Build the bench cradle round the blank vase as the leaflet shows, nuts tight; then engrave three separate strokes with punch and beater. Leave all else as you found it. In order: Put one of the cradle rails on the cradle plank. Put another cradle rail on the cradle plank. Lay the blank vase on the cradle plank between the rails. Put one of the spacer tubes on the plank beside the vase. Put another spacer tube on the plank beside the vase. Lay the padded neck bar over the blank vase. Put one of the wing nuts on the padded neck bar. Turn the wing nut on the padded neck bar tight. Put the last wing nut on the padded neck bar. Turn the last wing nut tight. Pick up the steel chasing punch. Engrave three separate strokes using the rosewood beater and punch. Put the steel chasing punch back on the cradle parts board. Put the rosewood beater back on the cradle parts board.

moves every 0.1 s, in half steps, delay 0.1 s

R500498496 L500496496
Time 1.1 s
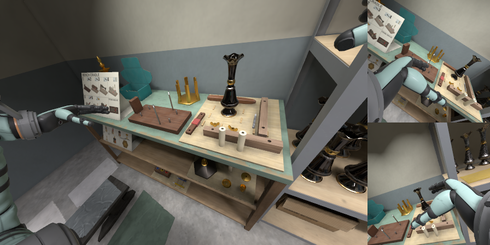C538 R536503282444537574576488564081t513490603i518589604m503590605e606508202 L432538321593536510518481404080t513510603i518411604m503411605e371581261 E533524

B504502501
B513509504
R502498504 B525517507
B536524509
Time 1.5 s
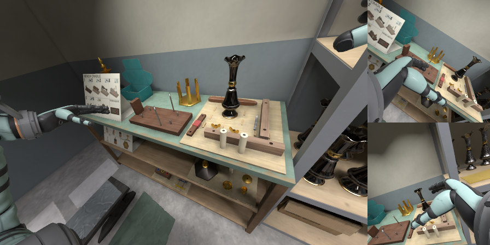C538 R537503283444536574576488563081t513490603i518589604m503590605e606508203 L432537321593536510518481403080t513510603i518411604m503411605e371581263 E533524

B543528512
B546531513
R498496496 B546531512
L498494492 B542527511
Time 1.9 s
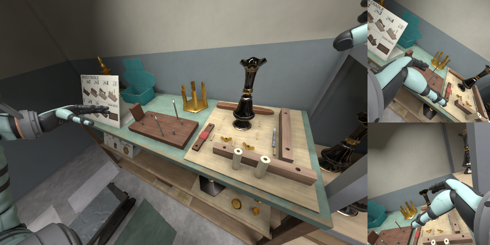C538 R537503283444537574576489564081t513490603i518589604m503590605e606508198 L432538321593536510518480404080t513510603i518411604m503411605e371581258 E533524

B534522510
B522515506
B510507503
hold
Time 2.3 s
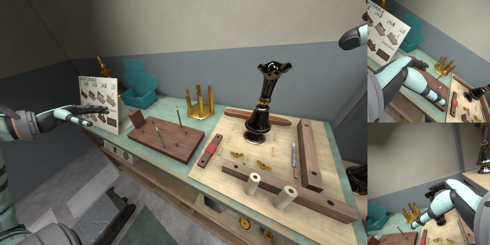C539 R536503282444537574576489564081t513490603i518589604m503590605e606507199 L432538320593536510518480404080t513510603i518411604m503411605e371580258 E533524

hold
hold
hold
hold
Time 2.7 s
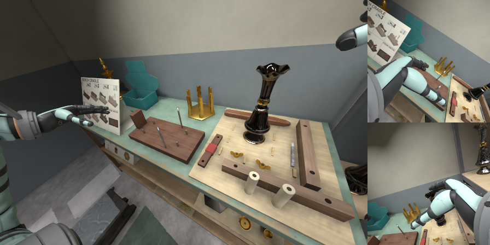C538 R536503282444537574576488564081t513490603i518589604m503590605e606508203 L432538321593536510518481404080t513510603i518411604m503411605e371581262 E533524

hold
hold
L518482484516516510500t500498501i500502501m500502500
L537470475532534517500t500493501i500507501m500508500
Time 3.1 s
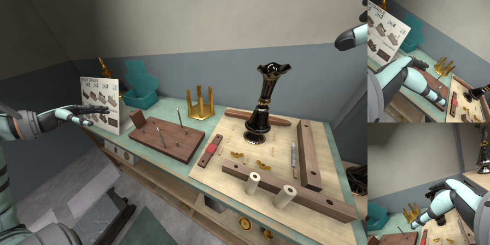C538 R536503282444537574576488564081t513490603i518589604m503590605e606508203 L432537320592537509517482403080t513510603i518411604m503411605e371581261 E533524

L544472479536538519500t500489501i500511501m500512500
L546478485536538519500t500487500i500512500m500512500e519500560
L552482487538540519500t500488500i500511500m500512500e523498563
L558484491538540521500t500495500i500501500m500503500e526490567
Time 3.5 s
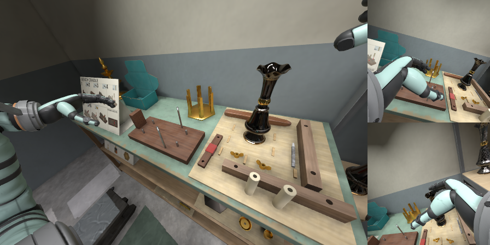C538 R536503282444537574576489564081t513490603i518589604m503590605e606508202 L442533316586550495488511401062t513498605i518424605m503423605e374580272 E533524

L564488493536538521500t500491500i500506500m500505500
L568490494536538519500t500496500i500502500m500502500
L568492497536540519500i500504500m500505500
L568492499536540519500t500496500i500502500m500502500
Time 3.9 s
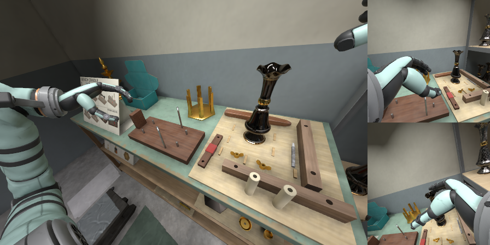C538 R536503282444537574576489563081t513490603i518589604m503590605e606508202 L456532315574566487456533416049t513490605i518429605m503428605e379576286 E533524

L570492498536538519500t501486498i500509499m500505499
L570494498538538519500t500498500i500501500m500501500e533462555
L570494498538538517500t500504500i500499500e537456553
L572494496536538517500i500497500e533448547
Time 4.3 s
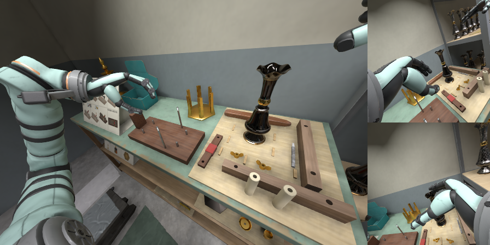C538 R536503282444537574576488563081t513490603i518589604m503590605e606508202 L471531315558581489428544446038t513483604i518433605m504432605e386568298 E533524

L572496496536538519500e533438543
L576496498536538519500t500502500e535428539
L582496498536538517500e543420537
L586496496536538517500e559426543
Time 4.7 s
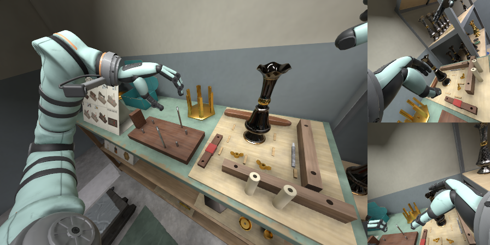C538 R536503282444537574576489563081t513490603i518589604m503590605e606508202 L487531316542591497411541482046t513490604i518431605m503431605e393553308 E533524

L594496498536536517500e591454560
L606496500534534515500e626482571
L618496497528530511500e647494565
L626496495522522510500
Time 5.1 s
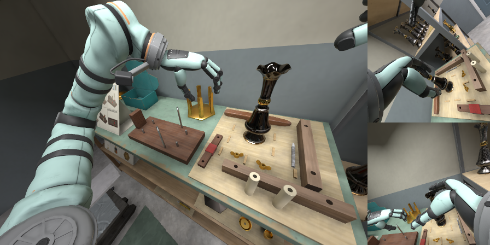C538 R536503282444537574576489563081t513490603i518589604m503590605e606507202 L508531317530595512405528517046t513490604i518431605m503431605e412541320 E533524

L628498495514514506500
L626502495508506502500
L626508495506504500500
R498498498 L626512495
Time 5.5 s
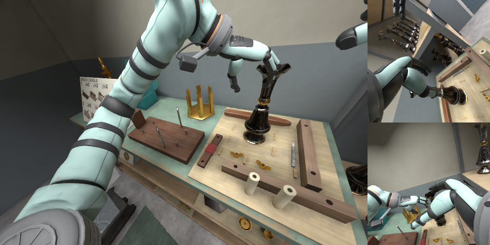C538 R536503282444537574576489563081t513490603i518589604m503590605e606507202 L536532317526595518406520529046t513490604i518431605m503431605e443538327 E533524

L624522493504502498500
L620534491504504500500
L610552486508506502500
L598570478512510502500
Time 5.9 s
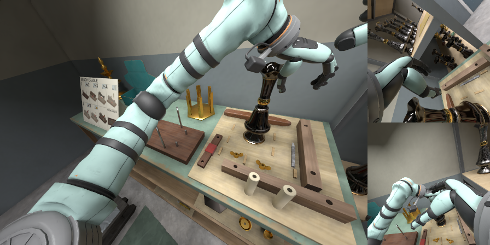C538 R536503282444537574576489564081t513490603i518589604m503590605e606507202 L563538316525595520407518533046t513490604i518431605m503431605e467539323 E533524

L581588472514514504500
L563602469516514506500
L547610469514514506500
L539614475514514506500
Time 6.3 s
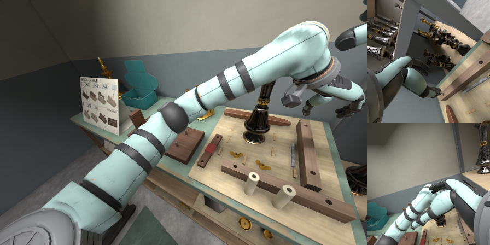C538 R536503282444537574576489564081t513490603i518589604m503590605e605507202 L579559311523593528411509544046t513490604i518431605m503431605e482547317 E533524

L536612499514514506500
L533604523512512506500
L518568520506508504500
L504522506
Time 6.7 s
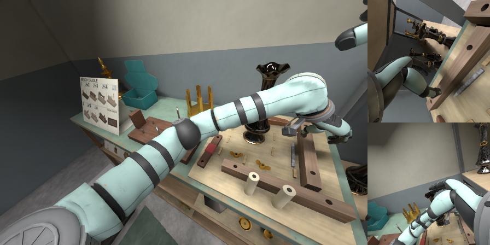C538 R536503282444537574576489564081t513490603i518589604m503590605e605507202 L587582312521592534415500553046t513490604i518431605m503431605e488559312 E533524

hold
hold
hold
L498498500
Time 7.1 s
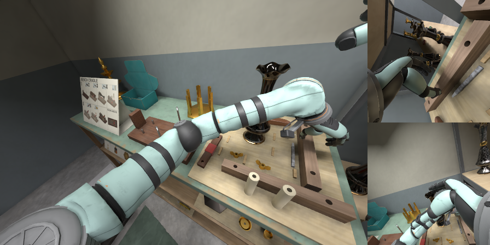C538 R536503282444537574576488564081t513490603i518589604m503590605e606507202 L588583313522591534415500553046t513490604i518431605m503431605e489560311 E533524

L498510500
L496536502
L496552502502500498500
L496550502
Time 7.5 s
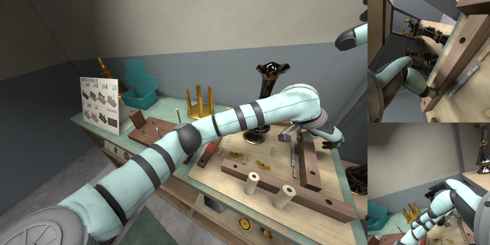C538 R536503282444537574576489564081t513490603i518589604m503590605e605507202 L587589313522591534415500553046t513490604i518431605m503431605e489563311 E533524

L496536500
L498514498
hold
hold
